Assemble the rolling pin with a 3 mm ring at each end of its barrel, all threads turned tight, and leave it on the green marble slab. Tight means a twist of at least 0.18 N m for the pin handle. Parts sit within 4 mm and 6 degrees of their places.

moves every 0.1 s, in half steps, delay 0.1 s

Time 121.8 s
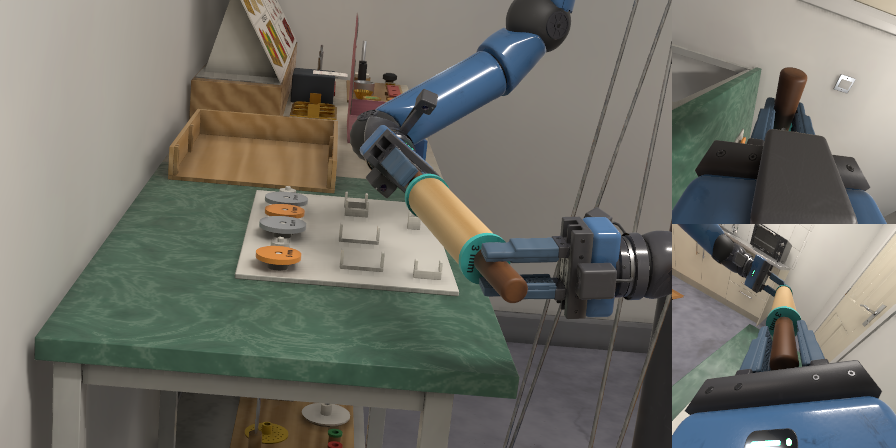C515 R532580583522506403437425481037e578533672 L543584518401508493492401491027e637533577

R500498500477494600500
R502498501477494600500
R502500501477492600500
R500500500477492600500
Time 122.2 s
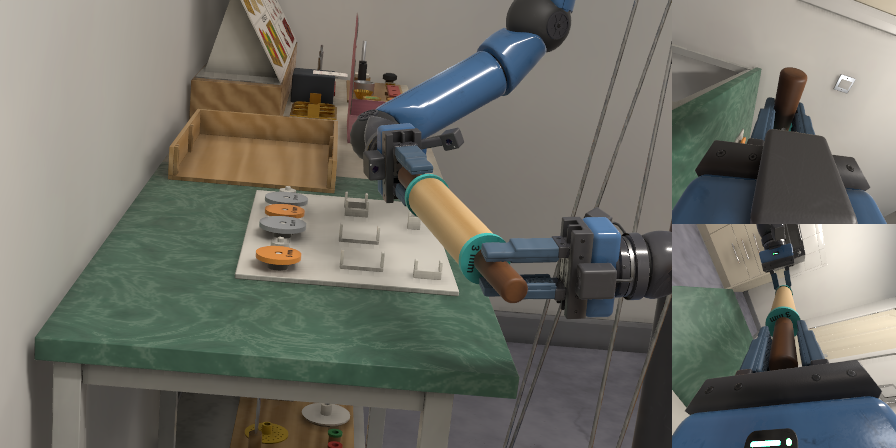C515 R532580583522507403508400495037e578533672 L543584518401508493492401491027e637533577

R499498502476494602500
R499498502476494602500
R502500501477492600500
R502500501477492600500
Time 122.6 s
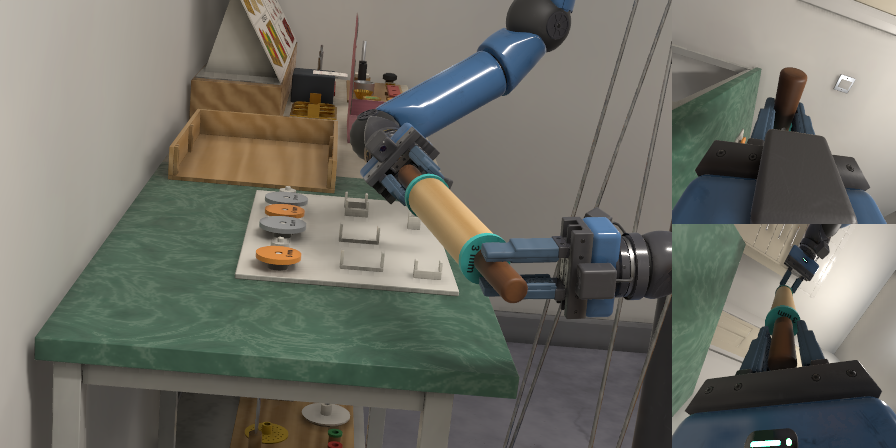C515 R532580583522507403569428511037e578533673 L543584518401508493492401491027e637533577

R502498501474494601500
R500498500475494599500
R500500500477494600500
R499500502476494602500
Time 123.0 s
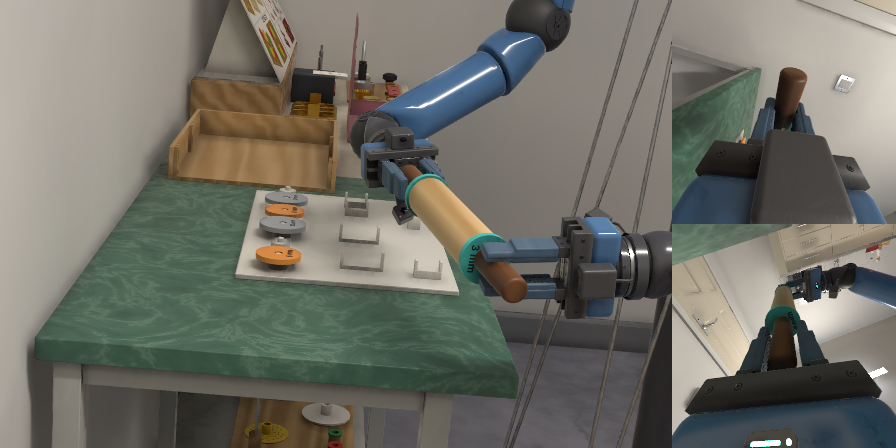C515 R532580583522506403597509522037e578533672 L543584518401508493492401491027e637533577

R501500503476492602500
R502498501477492600500
R500498500479494592500
R500500500486496559500
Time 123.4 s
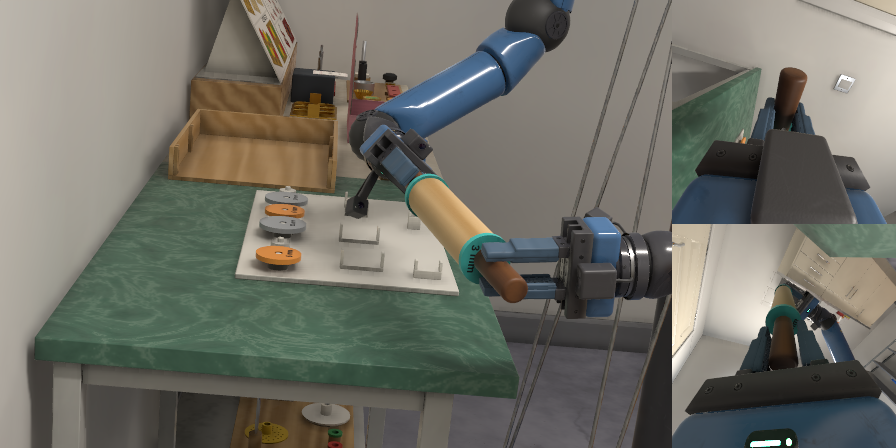C515 R532580583522507403563575520037e578533672 L543584518401508493492401491027e637533577

hold
R502498501
R502498501500500500463
hold
hold
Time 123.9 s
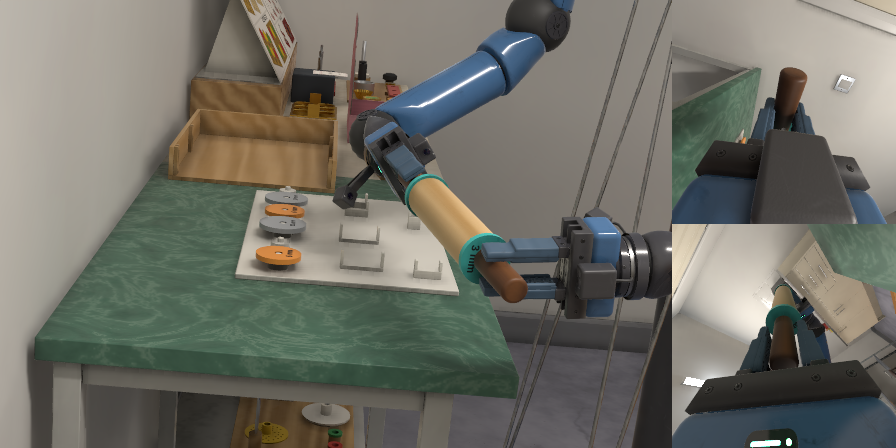C515 R532580583523507403555581519037e578533672 L543584518401508493492401491027e637533577

hold
hold
hold
R499500502503500492500
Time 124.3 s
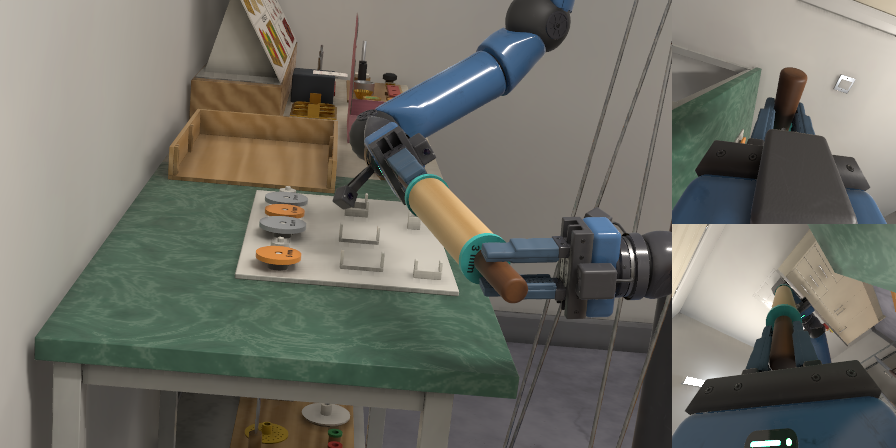C515 R532580583522507403555581518027e578533672 L543584518401508493492401491027e637533577

R499500502510504457500
R502498501519506420500
R502498501524506405500
R500500500525506403500
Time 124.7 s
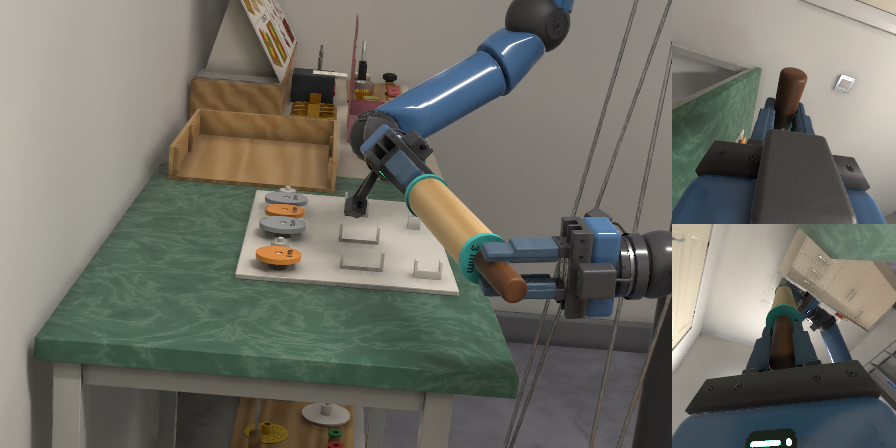C515 R532580583522506403579558522027e578533672 L543584518401508493492401491027e637533577

R500500500523506400500
R502500501525506401500
R502500501525506401500
R502500501525506401500
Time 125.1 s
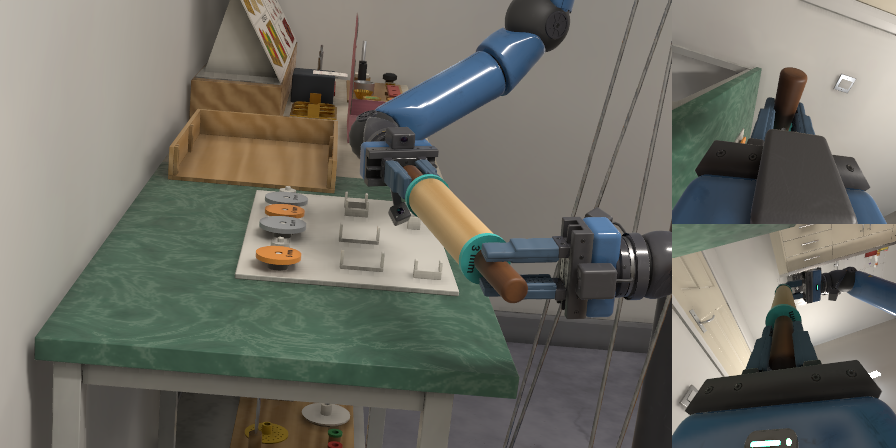C515 R532580583522506403595475520027e578533672 L543584518401509493492401491027e637533577

R502500501525506401500
R502500501525506401500
R502500501523506400500
R502500501523506400500
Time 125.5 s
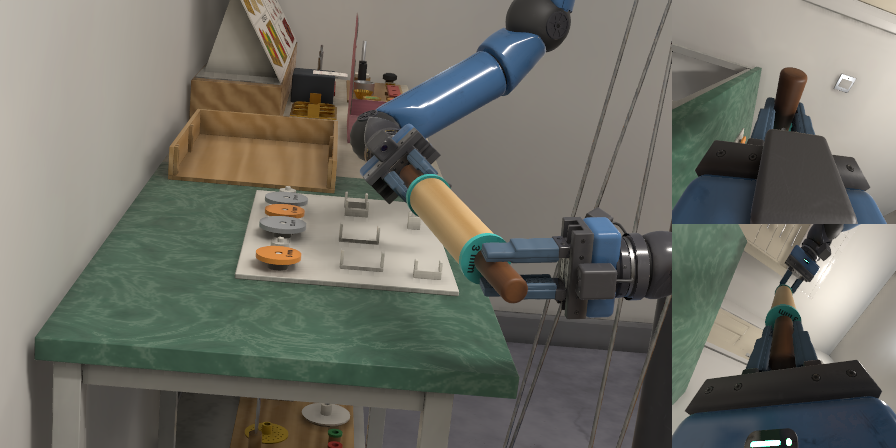C515 R532580583522506403558419508027e578533672 L543584518401508494492401491027e637533577

R502500501525506401500
R502498501525506401500
R502500501524506398500
R502500501524506398500
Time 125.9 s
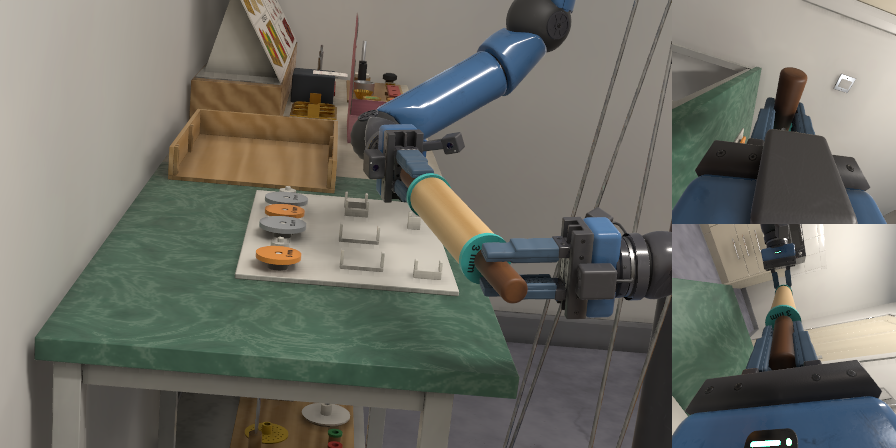C515 R532580583521506403476404488027e578533672 L543584518401508494492401491027e636533577

R500498500523506400500
R500498500523506400500
R502500501523506400500
R501500503523506400500
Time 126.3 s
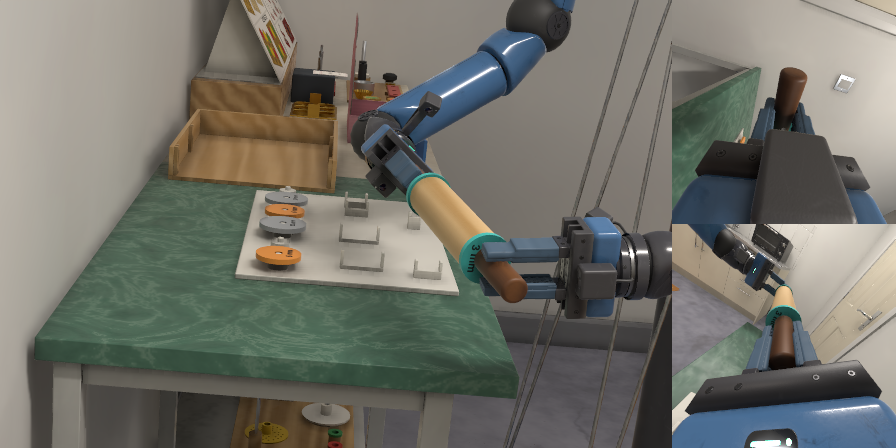C515 R532580583522506403416451478027e578533672 L543584518401508493492401490027e637533577

R502498501523506400500
R500498500523506400500
R500498500523506400500
R500498500523506400500
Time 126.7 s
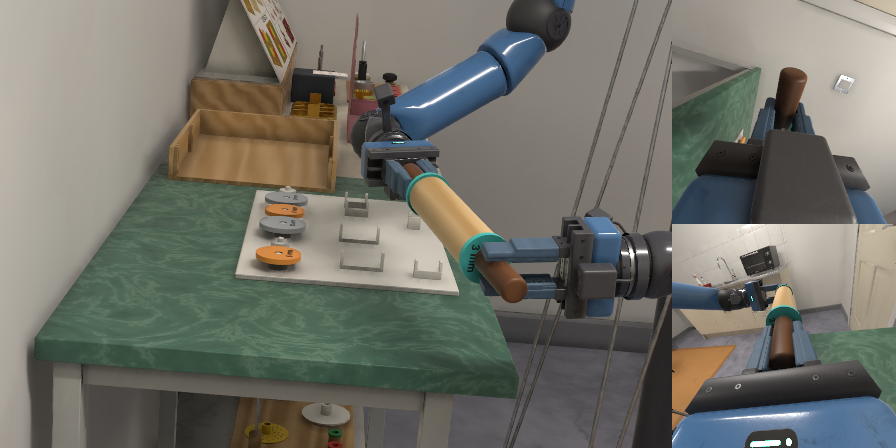C515 R532580583522506403404517480027e578533672 L543584518401508493492401490027e637533577

R501498503523506400500
R501500503523506400500
R502500501523506400500
R502498501523506407500
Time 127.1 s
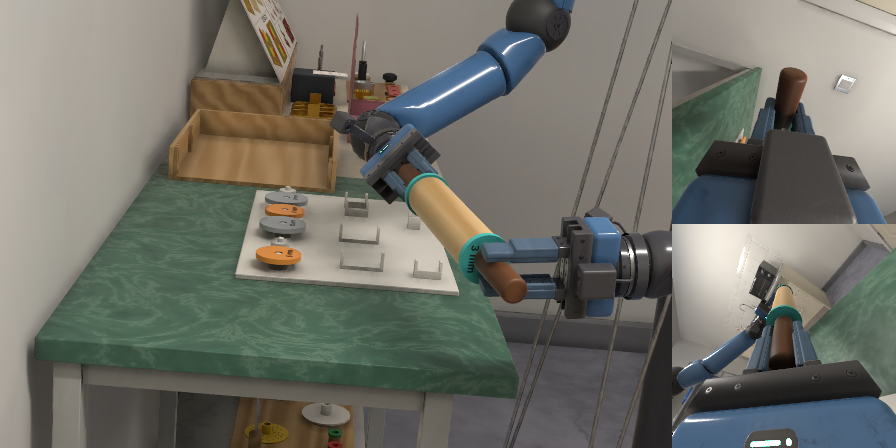C515 R532580583522507403442581492027e578533672 L543585519401509494492401490028e637533577

R502498501514504439500
hold
hold
hold
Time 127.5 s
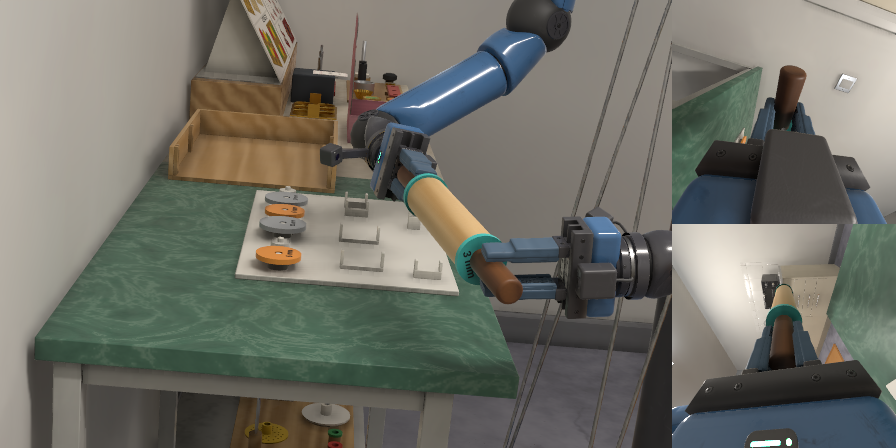C515 R532580583522507403483598503027e578533672 L543584518401509494492401491027e637533577

hold
R502498501508502465500
R502498501516504436500
R502500501510502453500
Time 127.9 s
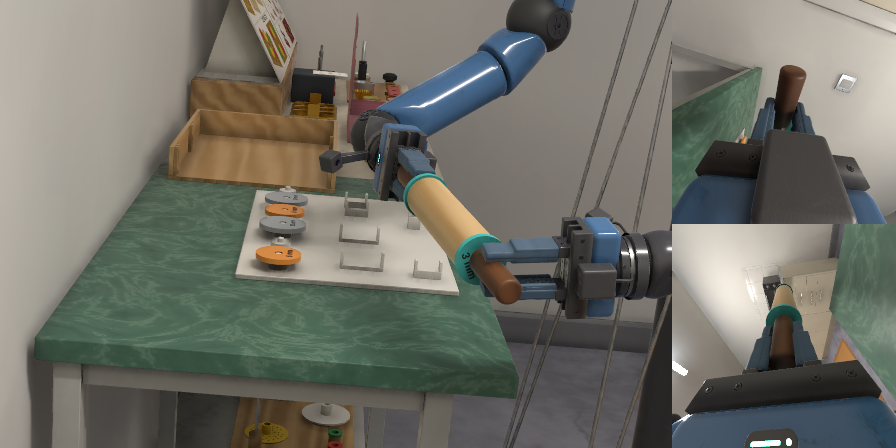C515 R532580583522507403500600507028e578533673 L543585518401509494491401491028e637533577

hold
hold
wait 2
R502498501501500498525
hold
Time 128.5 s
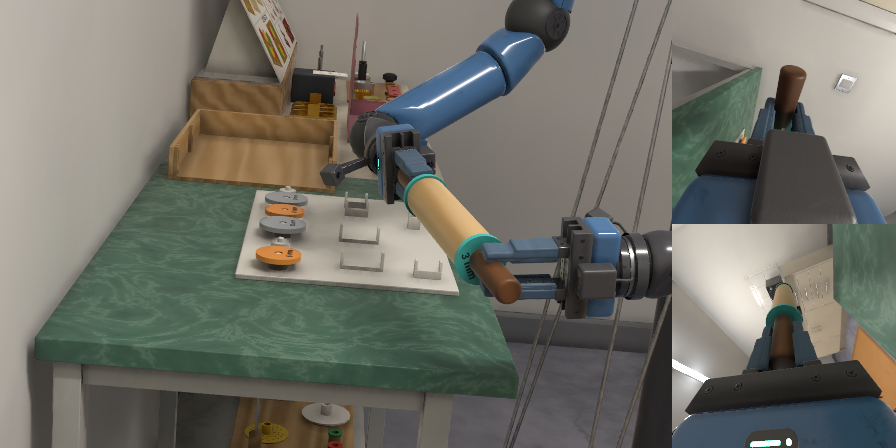C515 R532580583522506403514599509027e578533672 L543585518401509494492401491027e637533577

hold
hold
hold
hold
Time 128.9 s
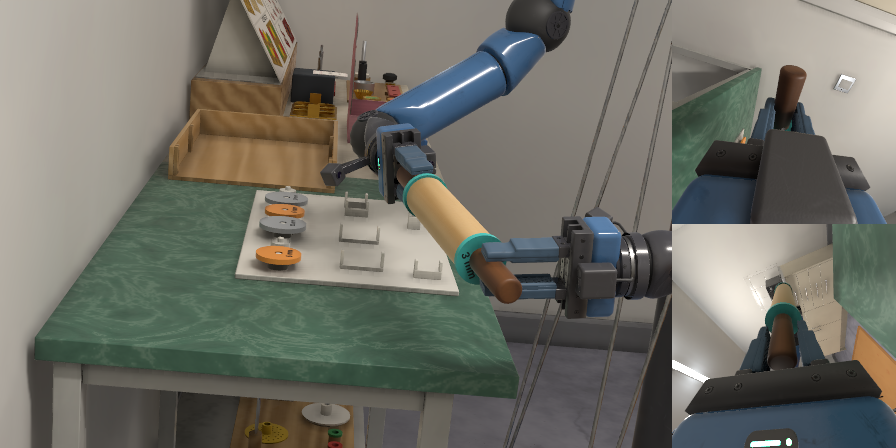C515 R532580583522506403514599510045e578533672 L543584518401509493492401491027e637533577

hold
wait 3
R497498501
hold
hold
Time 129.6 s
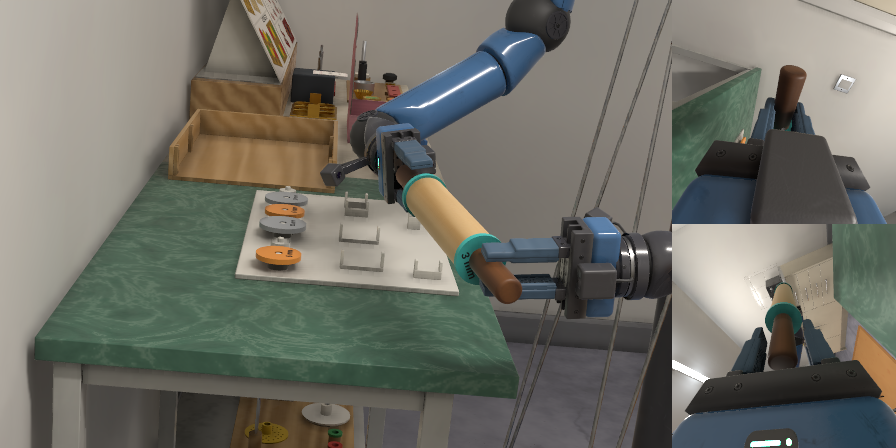C515 R532580583522506403515598510052e578533672 L543584518401508493492401491027e637533577

hold
R502498501494498532528
R502498501485496563500
R502500501484496573500
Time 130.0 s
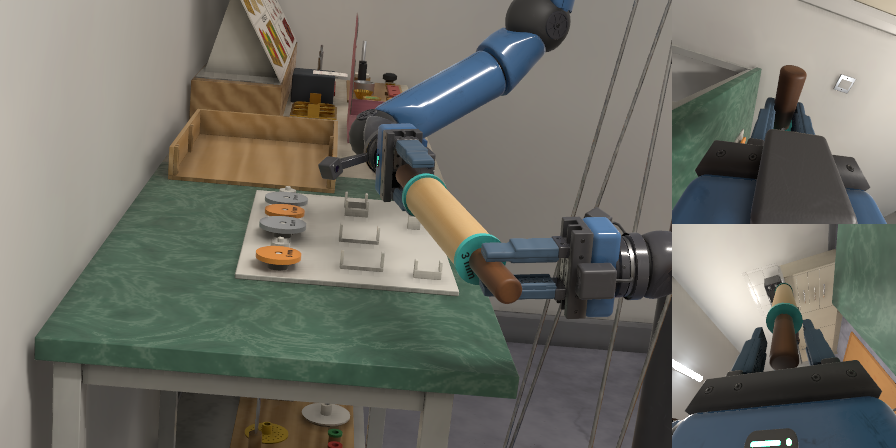C515 R532580583522507403498600506052e578533672 L543584518401508493492401491027e637533577

R500500500483496575500
R502498501481494574500
R501498503483494568516
R499500502493492546500
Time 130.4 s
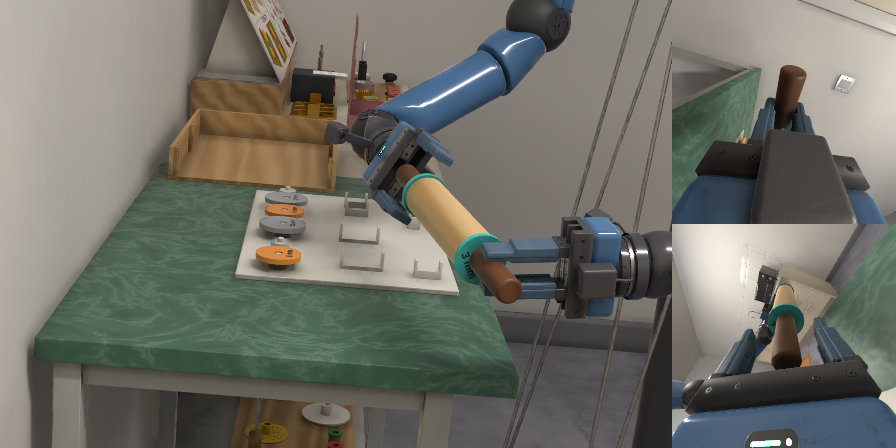C515 R532580583522507403445583493081e578533672 L543584518401508493492401491027e637533577

R499502504502488524500
R496502505510484520500
R496502507514480522500
R497502508515478524500
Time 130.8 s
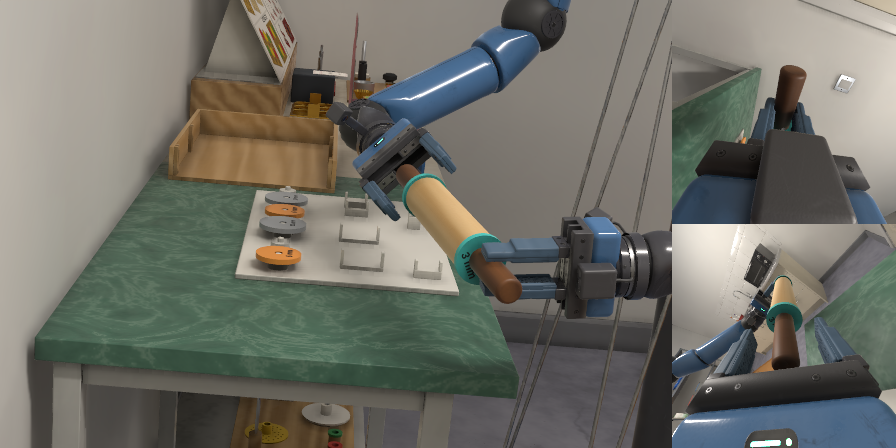C515 R531580583530515406429569489081e576532672 L543584518401508493492401491027e637533577

R497504508517480525500
R497502509519480525500
R501500511519480525500
R499500508519482525500
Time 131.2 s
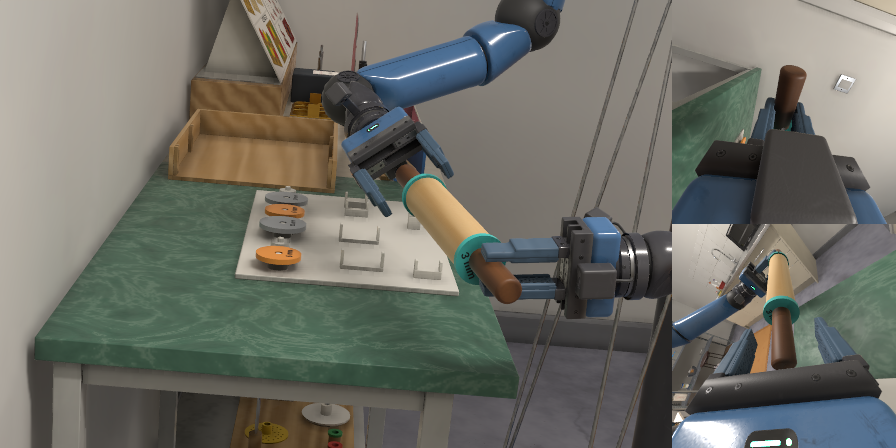C515 R530581585539534415419556485081e574532670 L543584518401508493492401491027e637533577

R500500506521484526500
R499500504521484526500
R500502500521486524500
R503502491523486525500
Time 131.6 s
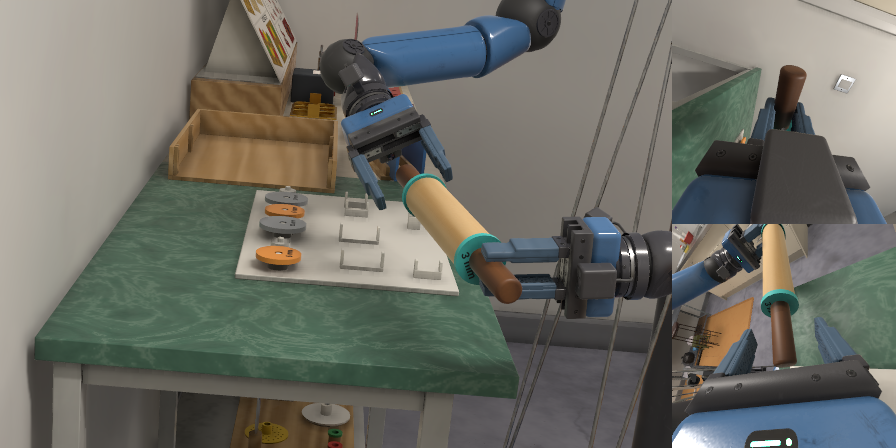C515 R530581586540557429410540482081e574532669 L543584518401508493492401491027e637533577

R506502481523486525500
R508502471523488525500
R509502461526490524500
R512504451526490524500
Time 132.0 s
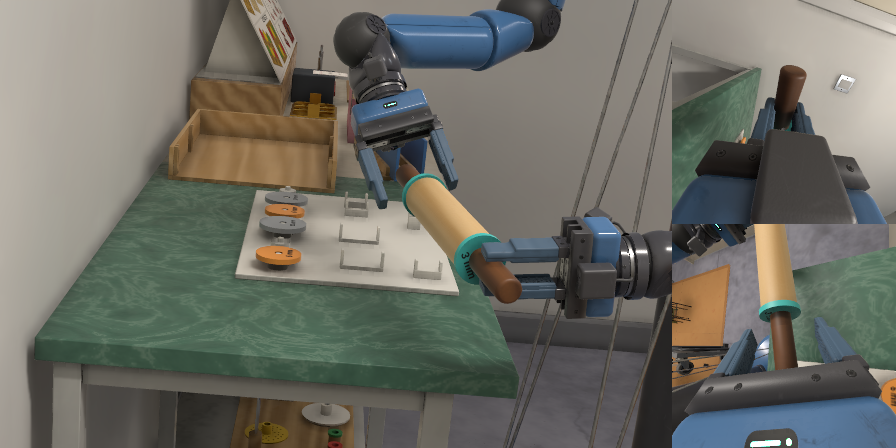C515 R531582581535574443406528480081e573532666 L543584518401508493492401491027e637533577

R512506445526492524500
R514506439528494524500
R515504437528494522500
R515504437529494520500
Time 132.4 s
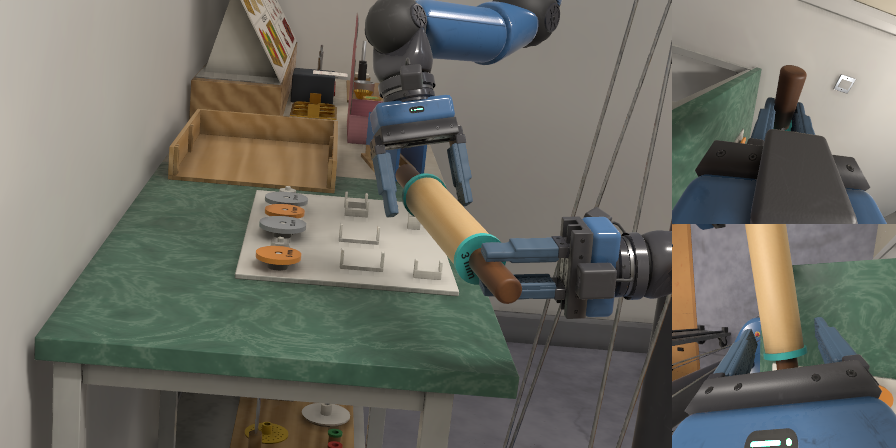C515 R534584567521591465403514479081e569528652 L543584518401508493492401491027e637533577

R514504441529494520500
R514504448529496520500
R511502455532496519500
R509500467532498517500
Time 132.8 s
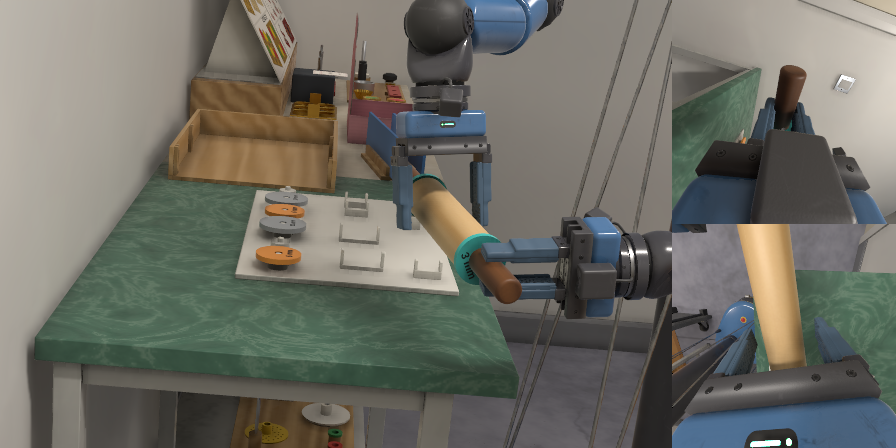C515 R537585556509598485403506478081e567522639 L543584518401508493492401491027e637533577

R505500479528498516500
R504500489521498511500
R502498494515500507500
hold
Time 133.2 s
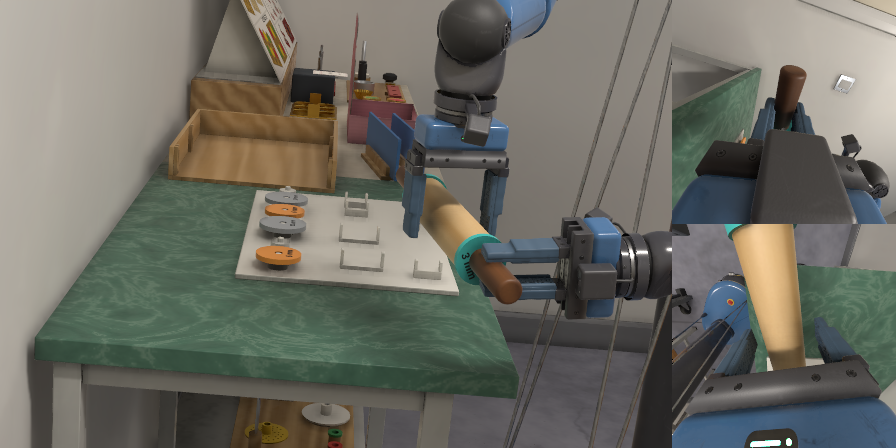C515 R538585551499600506403500477081e566511621 L543584518401508493492401491027e637533577

hold
R501498503
R502498501500500500460
R502500501500500500460
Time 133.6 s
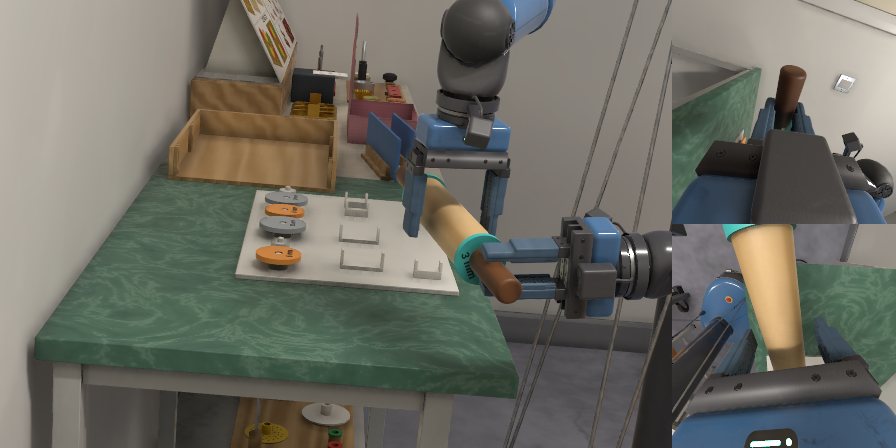C515 R538585551499600507403500477081e566511621 L543584518401508493492401491027e637533577

R500500500500500500460
hold
R500498500500500500460
R501498503500500500460
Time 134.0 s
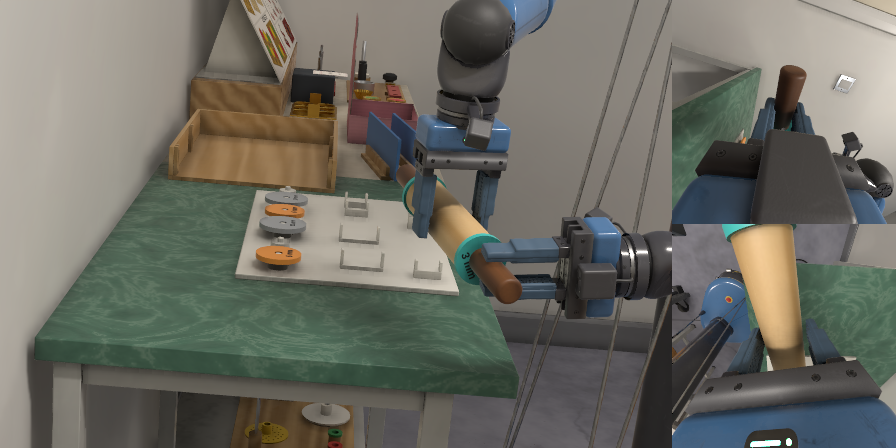C515 R538585551499600507403500477050e566510620 L543584518401508493492401491027e637533577

R501498503500500500490
R502498501500500500490
R502498501500500500490
hold
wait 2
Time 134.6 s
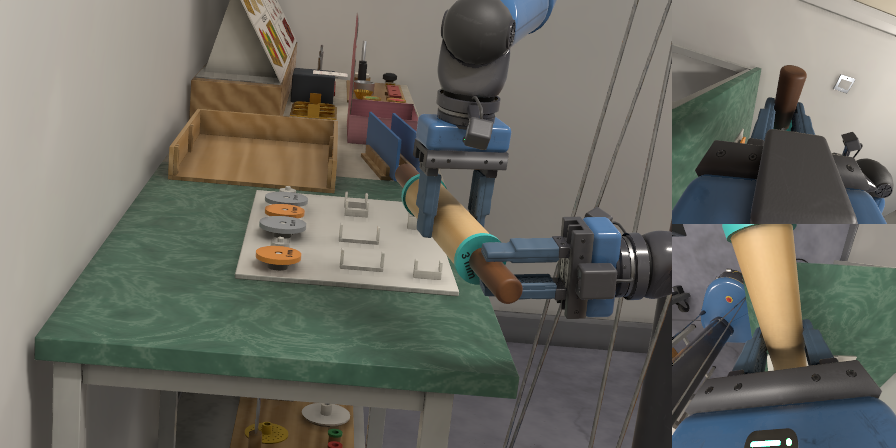C515 R538585551499600507403500478049e566510621 L543584518401508493492401491027e637533577

hold
hold
L500498500502500501529
hold
hold
R500498500
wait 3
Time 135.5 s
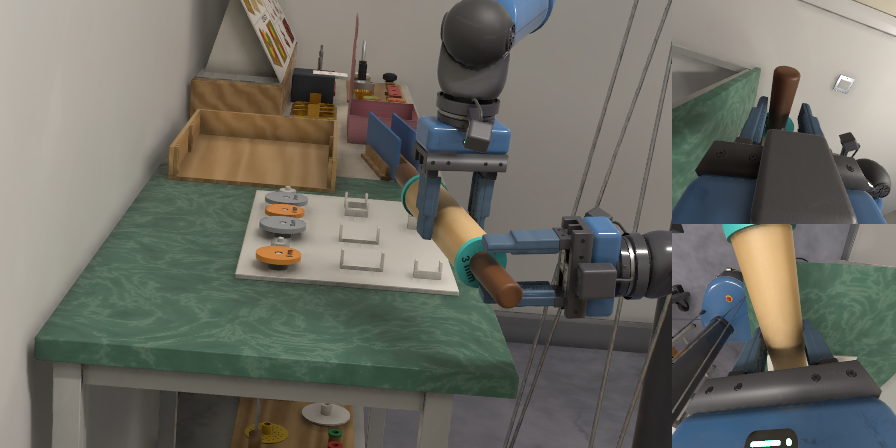C515 R538586551499600507403500477049e566510620 L543584518401508493492401490052e636533577

hold
hold
hold
L514498503
R499496502497498501500 L528496505
